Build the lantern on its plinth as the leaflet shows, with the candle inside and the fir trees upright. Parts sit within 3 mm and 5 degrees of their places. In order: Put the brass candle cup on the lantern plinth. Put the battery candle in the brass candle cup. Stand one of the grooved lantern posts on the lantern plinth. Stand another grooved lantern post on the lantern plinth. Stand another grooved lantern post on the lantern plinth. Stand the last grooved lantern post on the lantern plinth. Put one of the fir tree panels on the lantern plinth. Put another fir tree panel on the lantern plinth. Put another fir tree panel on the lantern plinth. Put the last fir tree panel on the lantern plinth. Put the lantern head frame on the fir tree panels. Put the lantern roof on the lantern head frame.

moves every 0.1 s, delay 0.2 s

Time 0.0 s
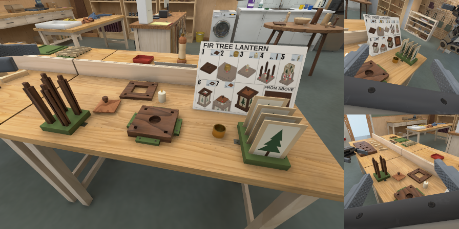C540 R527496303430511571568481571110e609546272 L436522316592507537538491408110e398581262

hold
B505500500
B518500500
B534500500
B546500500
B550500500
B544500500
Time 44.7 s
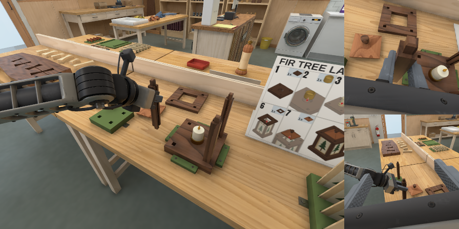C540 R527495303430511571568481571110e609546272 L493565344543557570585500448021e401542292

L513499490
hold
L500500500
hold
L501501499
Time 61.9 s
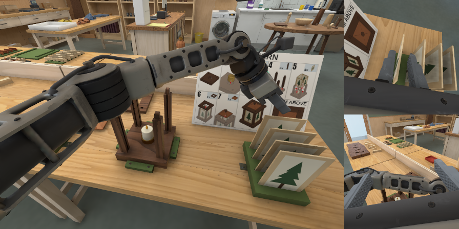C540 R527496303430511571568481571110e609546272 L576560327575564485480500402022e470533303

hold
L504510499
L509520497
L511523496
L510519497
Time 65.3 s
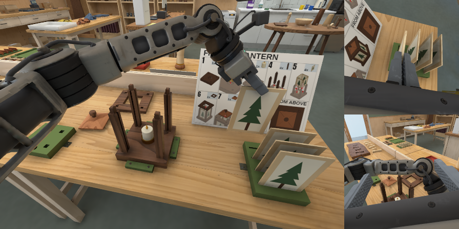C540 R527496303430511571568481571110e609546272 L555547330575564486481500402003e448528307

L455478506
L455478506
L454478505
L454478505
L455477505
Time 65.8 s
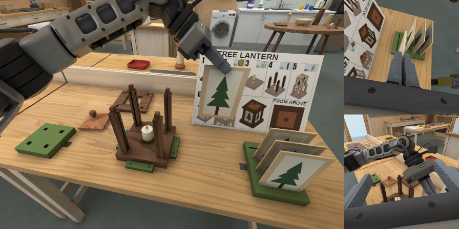C540 R527496303430511571568481571110e609546272 L530534334575564486481500402003e429524305

L456477507
L456477510
L457477513e486488493
L460477515e491486494
L467481515
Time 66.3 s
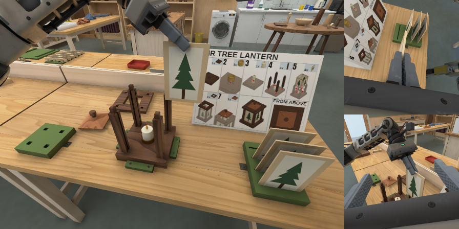C540 R527496303430511571568481571110e609546272 L503521339575564485481500402003e418520301

L475486512
L487493506
L496498502
hold
hold
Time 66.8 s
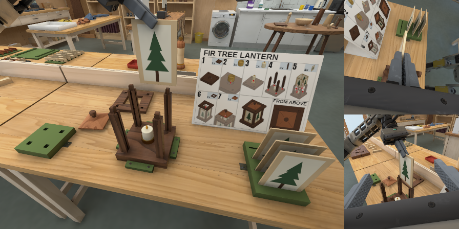C540 R527496303430511571568481571110e609546272 L491514343575564485481500402003e417516300

L493500507
L485501513
L482505515
L484509514
L491511509
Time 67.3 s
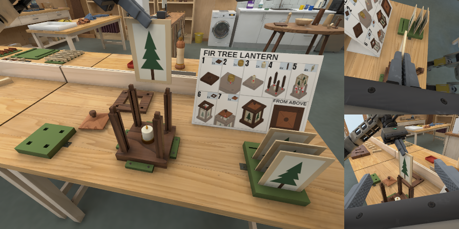C540 R527496303430511571568481571110e609546272 L486515348575564485481500402003e418516300

L497510504
L499511501
L499513500
L500515500
L500515500
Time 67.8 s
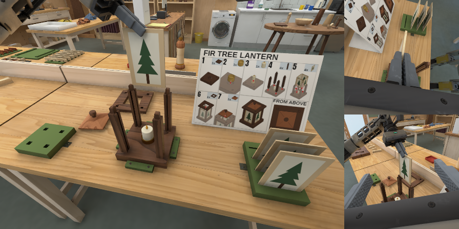C540 R527496303430511571568481571110e609546272 L484521350575564485481500402003e416519300

L500510500
hold
hold
hold
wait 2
L500516500
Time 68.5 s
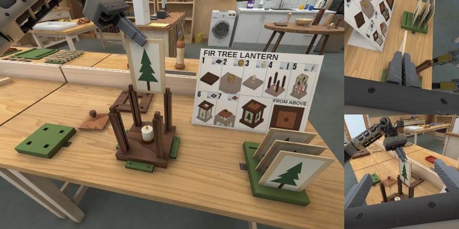C540 R527496303430511571568481571110e609546272 L484526351575564485481500402003e415522300

L500533500
L500544500
L500547500
L500549500
L499548500
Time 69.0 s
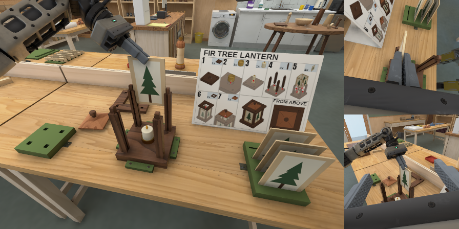C540 R527496303430511571568481571110e609546272 L484543351575564485481500402003e411531299

L500542499
L500534500e496513496
L500523500e498507498
L500514500e499504499
L500507500
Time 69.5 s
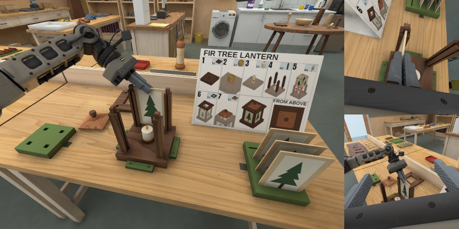C540 R527496303430511571568481571110e609547272 L484563350575564485481500402003e408541296

hold
hold
L500502500500500500519
hold
hold
hold
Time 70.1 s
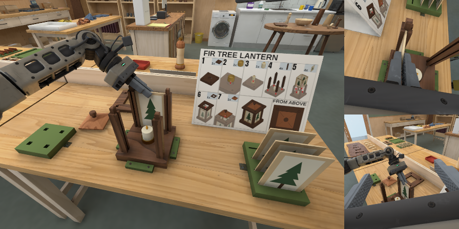C540 R527496303430511571568481571110e609547272 L484565350575564485481500402022e408541296

hold
hold
L500492500
L500484500
L500476500
L501473499
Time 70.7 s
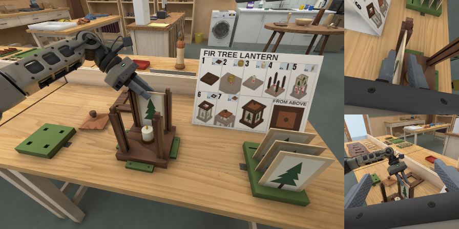C540 R527496303430511571568481571110e609547272 L484562350575564486481500402022e408540297

L510476495
L521482489
L532488483
L540492478
L544496476
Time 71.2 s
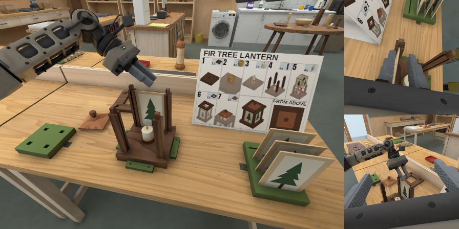C540 R527496303430511571568481571110e609547272 L490551347575564485481500402022e410535298

L545498476
L545501477
L544503477e519495509
L544505478
L544507478
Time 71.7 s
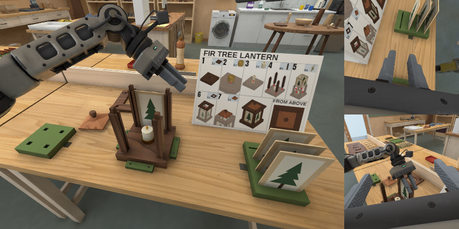C540 R527496303430511571568481571110e609546272 L516550333575564485481500402022e418534302

L544509478
L544509478
L544507477
L543506476
L543506475
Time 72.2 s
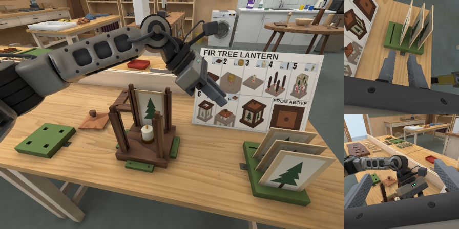C540 R527495303430511571568481571110e609546272 L538554322575564485481500402022e432533306

L543506475
L543506475
L541506476
L534508481
L525509487
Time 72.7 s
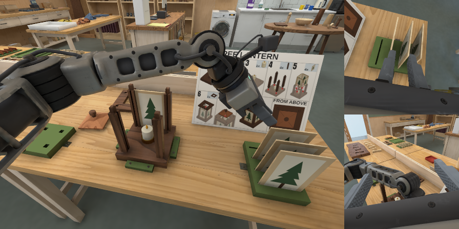C540 R527495303430511571568481571110e609546272 L564557307575564485481500402022e452532307

L513507493
hold
hold
hold
L506510499
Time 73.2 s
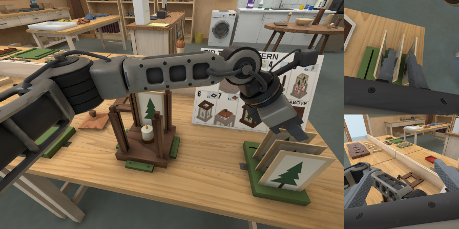C540 R527495303430511571568481571110e609546272 L571560303575564485481500402022e458532306

L511519499
L512522498
L510519498
L507513498
L503507500
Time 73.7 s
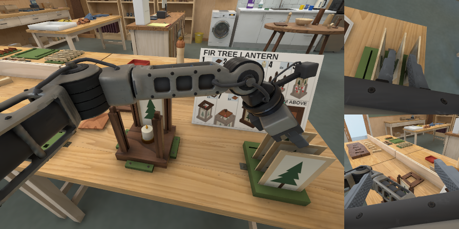C540 R527495303430511571568481571110e609546272 L575568303575564485481500402022e462536305

L501502500
hold
hold
L500500500499500500478
hold
